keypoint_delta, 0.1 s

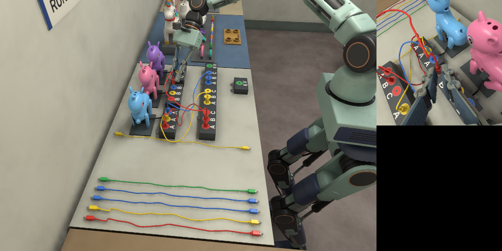R -46 601 892, -32 74 -59, -88 0 48, 11. Base. Camera 749, 0 70 72, 100 -1 0

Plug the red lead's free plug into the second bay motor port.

R497544505477496507497495499 B500500500
